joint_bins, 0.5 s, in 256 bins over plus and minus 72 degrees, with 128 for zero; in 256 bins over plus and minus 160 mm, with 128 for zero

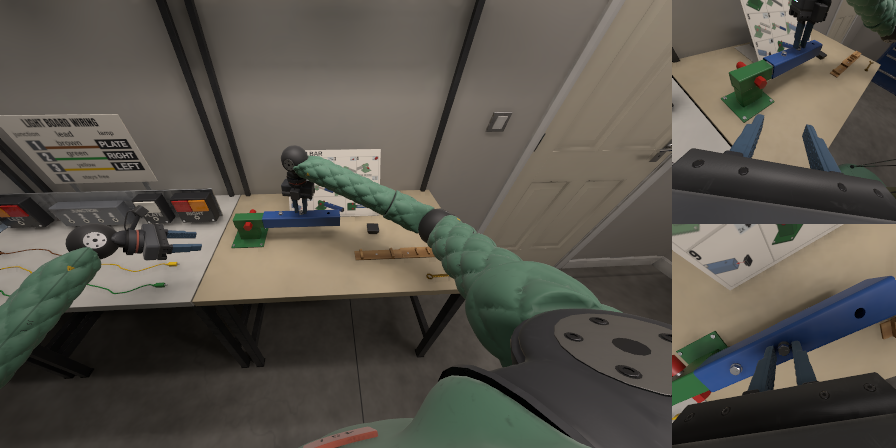R joints 57 33 -53 95 -117 107 82, 827 -173 141, 0 0 -100, -54 -84 -1, 23. L joints 32 48 -32 111 -87 61 -40, 751 182 181, 23 -82 -52, -96 -26 0, 55. Torso joints 711. Camera 142 -31 677, 69 -29 -66, -39 -92 0

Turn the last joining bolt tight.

137 133 114 128 137 119 23 53 128 128 128 128 128 128 128 127 128
